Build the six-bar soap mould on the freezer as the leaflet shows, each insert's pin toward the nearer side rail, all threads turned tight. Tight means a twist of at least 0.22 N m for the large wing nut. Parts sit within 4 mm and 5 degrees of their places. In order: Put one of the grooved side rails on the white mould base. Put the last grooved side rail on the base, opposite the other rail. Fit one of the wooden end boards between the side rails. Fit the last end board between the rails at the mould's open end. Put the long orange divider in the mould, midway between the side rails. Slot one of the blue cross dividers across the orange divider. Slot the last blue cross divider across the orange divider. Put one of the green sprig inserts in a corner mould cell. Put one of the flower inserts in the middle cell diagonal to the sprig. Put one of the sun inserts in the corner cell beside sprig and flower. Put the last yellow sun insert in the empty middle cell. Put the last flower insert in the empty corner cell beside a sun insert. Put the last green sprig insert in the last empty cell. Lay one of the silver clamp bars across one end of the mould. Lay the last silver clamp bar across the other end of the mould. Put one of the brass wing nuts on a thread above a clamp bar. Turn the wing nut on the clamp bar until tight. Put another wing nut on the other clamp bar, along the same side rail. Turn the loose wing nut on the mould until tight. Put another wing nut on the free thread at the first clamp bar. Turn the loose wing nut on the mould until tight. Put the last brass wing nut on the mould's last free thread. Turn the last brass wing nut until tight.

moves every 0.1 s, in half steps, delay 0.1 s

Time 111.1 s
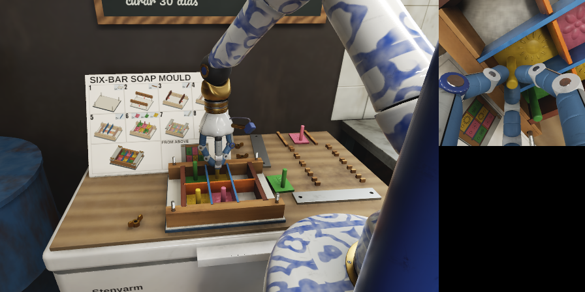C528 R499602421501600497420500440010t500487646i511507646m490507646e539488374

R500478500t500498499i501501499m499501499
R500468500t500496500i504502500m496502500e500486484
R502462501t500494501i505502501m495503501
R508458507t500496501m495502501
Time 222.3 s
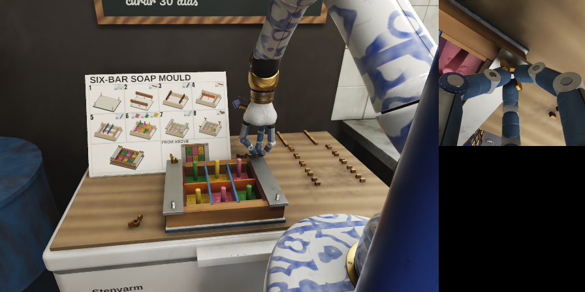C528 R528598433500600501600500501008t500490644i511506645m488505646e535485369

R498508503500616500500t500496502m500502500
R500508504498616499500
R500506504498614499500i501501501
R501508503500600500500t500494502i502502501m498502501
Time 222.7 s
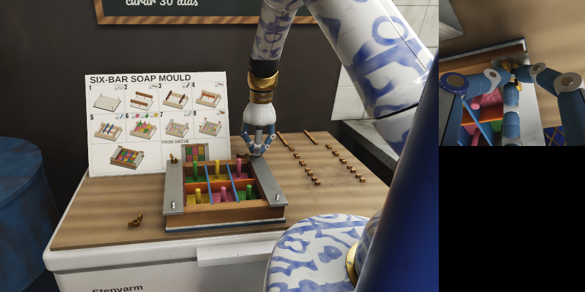C528 R527598433500600501566501425008t500490644i511506645m488506646e528488367

R501508503500578500500t500491502i505503501m496503501
R502506501498544499500t500492501i507504502m494504501
R502506501498516499500t500494501i508505503
Rt500496501i507504502
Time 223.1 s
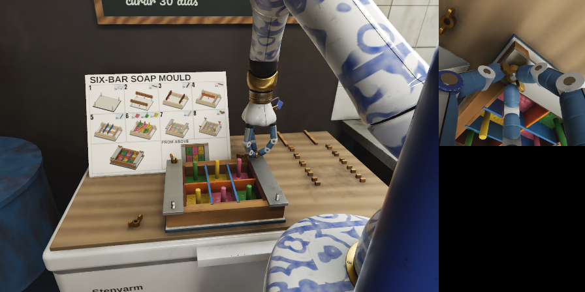C528 R527599434501600501525501403022t500480646i515509646m483510647e525490366

R501500498t500497500i503501500
R501498498t500498500i501500500
R501490498i499499500
R501480498500498500500t500501500
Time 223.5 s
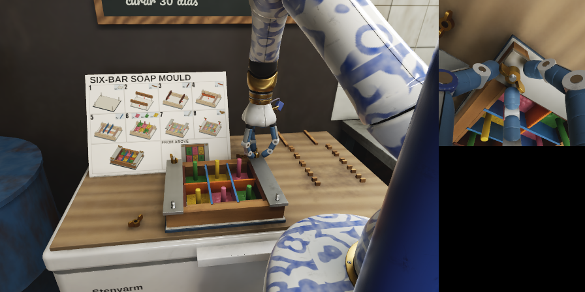C528 R528599433501600501525501403029t500477647i519511647m482511647e525489366

R500474500500490500500
R500476500500476500500
R500486500500440500500t500501500
R501494498500406500500
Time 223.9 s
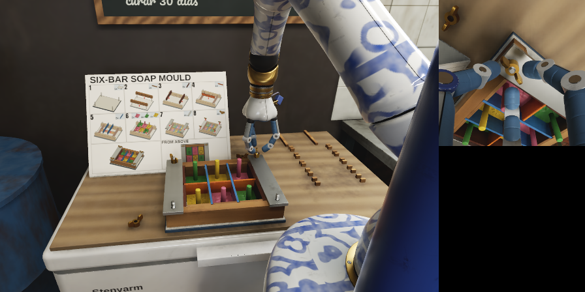C528 R527594433501600501538501407027t500478647i518511647m482511647e528487365

R501498498500388500500
R503500499500386500500
R503500499500386500500
R502500501500386500500
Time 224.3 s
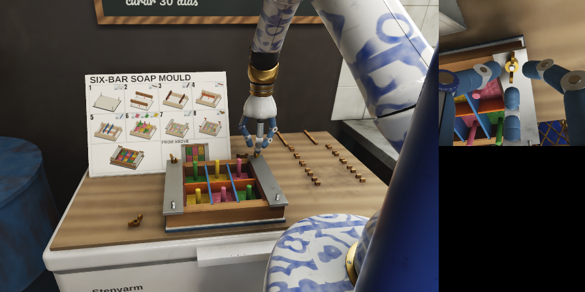C528 R528594433501600501593500463027t500478647i518511647m482511647e535484366

R500498500500386500500
R500500500500386500500
R502500501500388500500
R502500501500388500500
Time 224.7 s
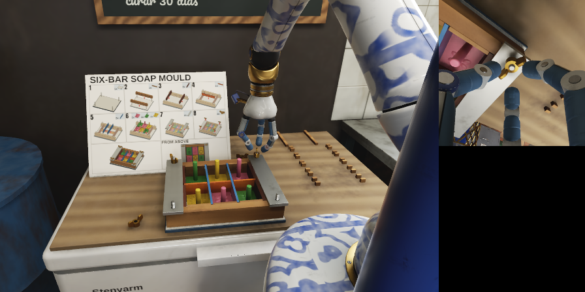C528 R528594433501600501589499545027t500478647i518511647m482511647e541482368

R502498501500386500500
R502498501500386500500
R502500501500388500500
R500500500498386499500
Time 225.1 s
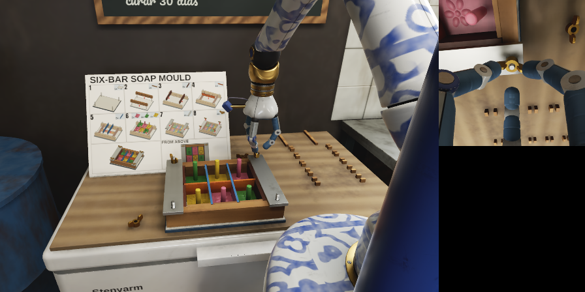C528 R528594433500600501527498596027t500478647i518511647m482511647e547482370

R499500502498386499500
R499500502500386500500
R499500502500386500500
R500498500500386500500
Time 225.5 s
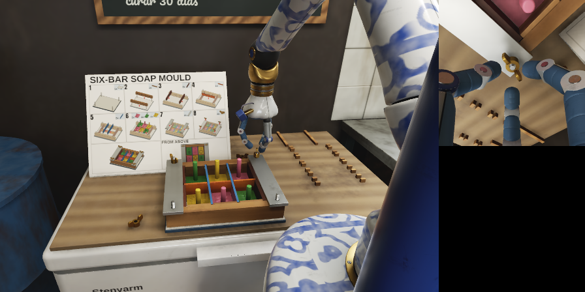C528 R527594434500600501445499584027t500478647i518511647m482511647e553482373

R500500500500388500500
R500500500500388500500
R498500499498386499500
R498500499498386499500
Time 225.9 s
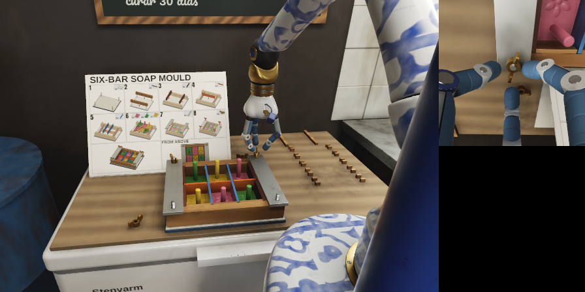C528 R527594433500600501401500516027t500478647i518511647m482511647e559483375

R500500500500386500500
R500500500500386500500
R498500499500386500500
R498500499500386500500
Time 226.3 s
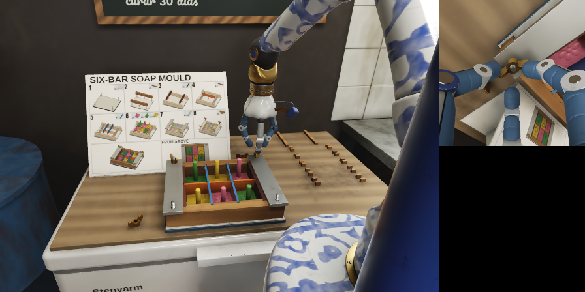C528 R527594433500600500423500436027t500478647i518511647m482511647e565485378

R501500498500388500500
R501500498500386500500
R498500499500386500500
R498500499500392500500
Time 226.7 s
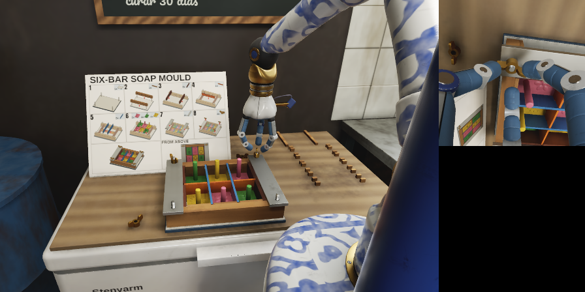C528 R526594433500600501496501400027t500478647i518511647m482511647e571487380

R500510500500424500500
R501520498500458500500t500503500i497498500m503498500
R501526498500482500500t500505500i495497500m505497500
R500524500500500500500t500505500
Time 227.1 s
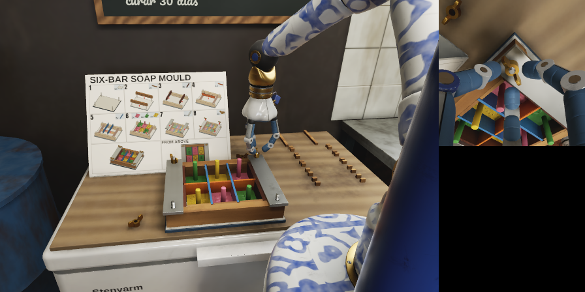C528 R526597433500600500543500410024t500480647i517510647m483510647e574490383

R500514500500532500500t500503499i495497498m505497498
R502504501500562500500t500509496i488493494m512494494
R502500501500588500500
R502500501500606500500t500506498i491495496m507497497
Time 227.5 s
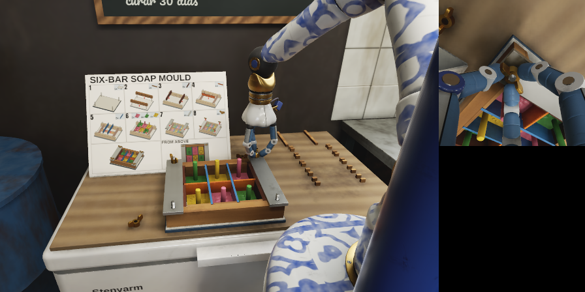C528 R526600433500600500515500401013t500485646i513507646m488506645e571489383

R502498501500614500500i491495495m507497496
R502498501500616500500t500506497m508496496
R502500501500616500500t500506497
R502500501501616498500t500505498i492495496m507497497
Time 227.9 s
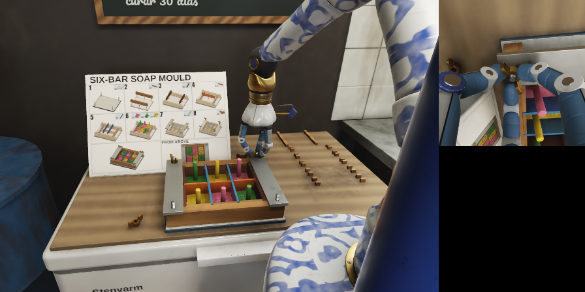C528 R527600433500600500437500423013t500485646i513508646m488506645e564487380

R502498501501614498500
R502498501500614500500
R502500501502616501500t500504498i493495496m505497497
R503500499502614501500t500503499i493496497m504498498
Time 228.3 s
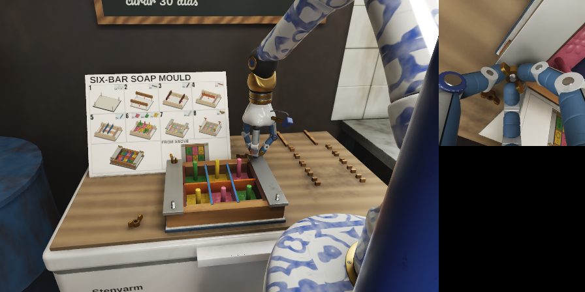C528 R527600433500600500400500497013t500486646i513508647m489506645e557485377

R503500499500614500500t500502499i494497497m503498499
R503500499500614500500
R501500498500614500500i494497497m502499499
R501500498500614500500t500502499i495497498
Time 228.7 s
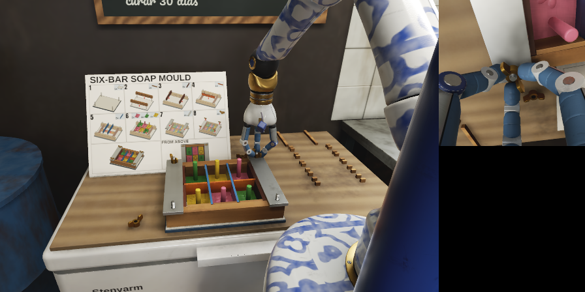C528 R527600433500600501431499572013t500485646i514508647m489507646e551484375

R501500498500616500500t500501499m501499499
R501500498500616500500
R501500498500616500500t500503499i494497497m502498499
R500500500500614500500t500505498i491496496m504497498
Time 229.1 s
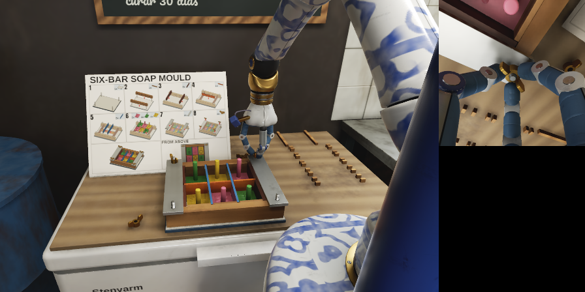C528 R528600433501600501509499600014t500484646i515507647m489507645e545484373

R498500499502614501500t500506498i489495495m506496497e462504486
R498500499502616501500i490496495m505497497
R498500499500616500500t500505498i492496496m505498498
R498500499500614500500t500504498i494496497m504499498
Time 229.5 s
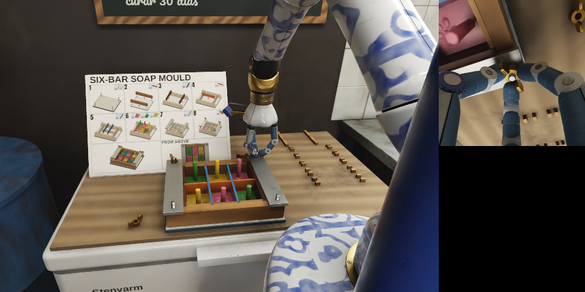C528 R528599433500600501581499559012t500485646i513507646m489505645e537485370

R498502499500614500500i495496498m503500499
R499502502500616500500t500503499i496497498m502500499
R499500502500616500500t500502499
R499502502500614500500i495498498
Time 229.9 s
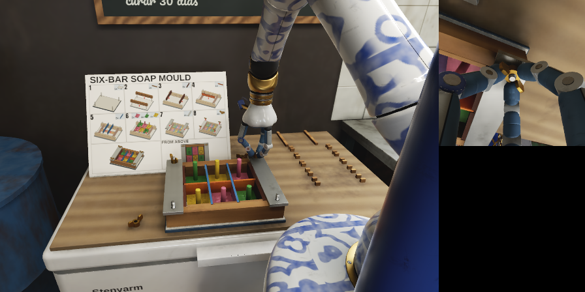C528 R528599433501600501598499478013t500485646i514507647m489506645e530487368

R499502502500614500500m502499499
R499502502500612500500t500502499
R502502501500598500500t500500499i498499499m499501500
R502500501500580500500t500496500i502501499m496503501
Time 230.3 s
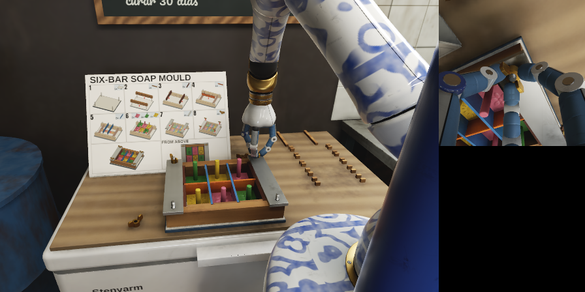C528 R527599433501600501551501414013t500485646i513508647m489506645e523490366

R502502501500546500500t500494501i505502500m493504501
R502500501500516500500i505503500m494504501
Rt500496501
R500500500i502501500
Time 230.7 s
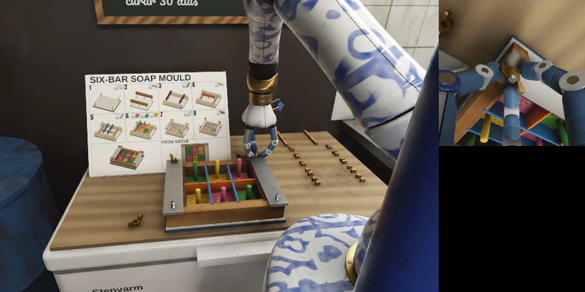C528 R528600433501600501524501403025t500479647i518510646m482510646e522491365

R500498500t500498500
R500490500
R500480500500498500500
R500474500500490500500t500501500
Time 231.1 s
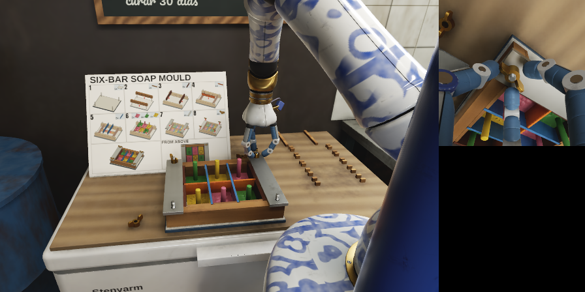C528 R528598433501600501525501403028t500477647i519511646m481511646e522490365

R501474498500474500500
R501484498500440500500t500501500
R500494500500406500500t500501500
R502500501501390498500
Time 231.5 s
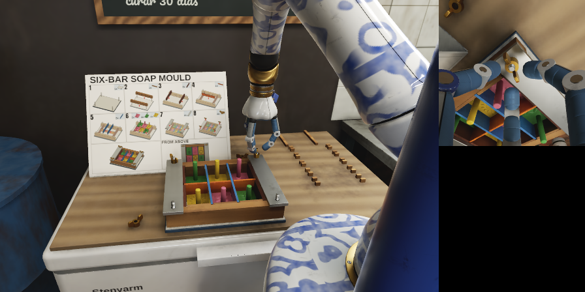C528 R528594433501600501562500422028t500478647i519511646m481511646e526487364

R501500498501388498500
R501498498500386500500
R502498501500386500500
R502500501500386500500
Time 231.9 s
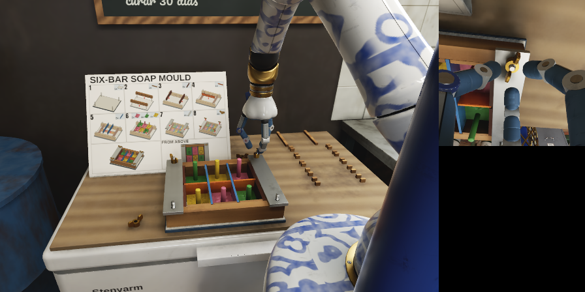C528 R528594433501600502600499494027t500479647i519511646m481511646e533484366

R503500499498388499500
R503500499498388499500
R502498501500386500500
R501498503500388500500
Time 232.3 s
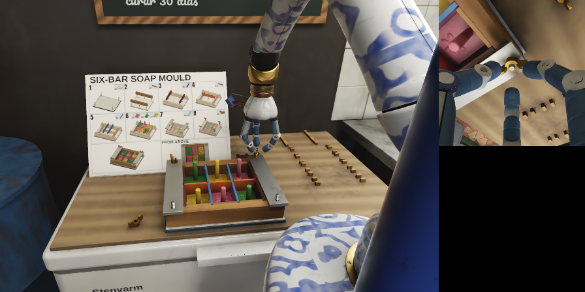C528 R528594433501600501579498562027t500479647i519511646m481511646e538483368

R502500501500388500500
R500500500500388500500
R500500500498386499500
R499500502498386499500
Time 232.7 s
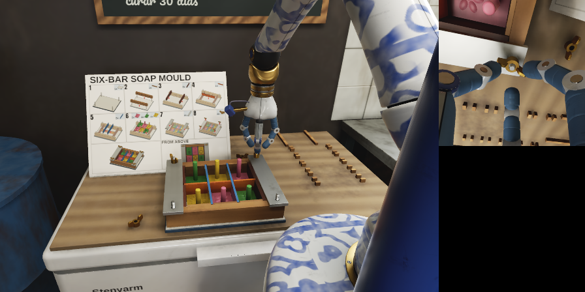C528 R528594433501600501496499600027t500479647i519511646m481511646e546482370

R499500502500386500500
R500498500500386500500
R500498500498388499500
R499500502498386499500
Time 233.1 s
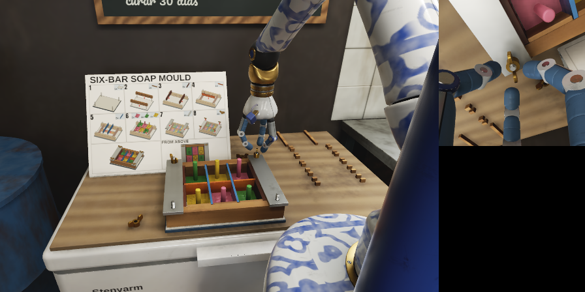C528 R527594433500600501423500564027t500479647i519511646m481511646e552482373

R499500502500386500500
R500500500500388500500
R498500499500386500500
R498500499500386500500
